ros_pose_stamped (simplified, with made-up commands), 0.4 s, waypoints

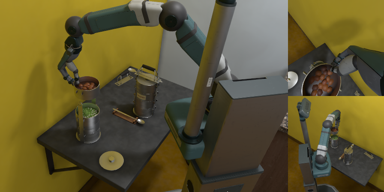R 297 542 285, -28 -37 -89, 48 74 -46, 0, tips 15 39 124, 22 54 125, 4 54 124. Base. Camera -683 583 964, 75 -27 -60, -27 -96 9
pose: {position: {x: 0.2971, y: 0.5422, z: 0.2853}, orientation: {x: -0.280, y: -0.930, z: 0.225, w: 0.080}}
gripper: {position: 0.0002}
thumb: {thumb_x: 0.0152, thumb_y: 0.0388, thumb_z: 0.1239}
index: {index_x: 0.0216, index_y: 0.0540, index_z: 0.1250}
middle: {middle_x: 0.0036, middle_y: 0.0540, middle_z: 0.1245}
base: {forward: 0.0000, left: 0.0000, turn_left: 0.000}

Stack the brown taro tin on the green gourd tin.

pose: {position: {x: 0.2960, y: 0.5435, z: 0.2451}, orientation: {x: -0.278, y: -0.931, z: 0.222, w: 0.079}}
gripper: {position: 0.0000}
thumb: {thumb_x: 0.0158, thumb_y: 0.0475, thumb_z: 0.1210}
index: {index_x: 0.0209, index_y: 0.0476, index_z: 0.1225}
middle: {middle_x: 0.0042, middle_y: 0.0512, middle_z: 0.1233}
base: {forward: -0.0001, left: 0.0000, turn_left: 0.000}
